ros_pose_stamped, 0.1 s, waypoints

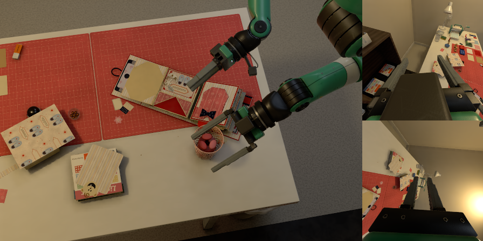R 227 41 381, 85 43 -31, 28 14 95, 24. L 246 276 501, 85 26 -45, 36 -92 14, 80. Base. Camera 410 596 1554, -10 -36 -93, -98 18 4
right_pose: {position: {x: 0.2268, y: 0.0411, z: 0.3811}, orientation: {x: 0.424, y: 0.691, z: 0.500, w: 0.305}}
right_gripper: {position: 0.0237}
left_pose: {position: {x: 0.2464, y: 0.2761, z: 0.5008}, orientation: {x: -0.830, y: -0.193, z: -0.521, w: 0.038}}
left_gripper: {position: 0.0800}
base: {forward: 0.0000, left: 0.0000, turn_left: 0.000}

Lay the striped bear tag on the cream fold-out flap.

right_pose: {position: {x: 0.2275, y: 0.0411, z: 0.3806}, orientation: {x: 0.423, y: 0.691, z: 0.500, w: 0.305}}
left_pose: {position: {x: 0.2476, y: 0.2763, z: 0.5011}, orientation: {x: -0.830, y: -0.193, z: -0.521, w: 0.038}}
base: {forward: 0.0638, left: 0.0057, turn_left: 0.015}
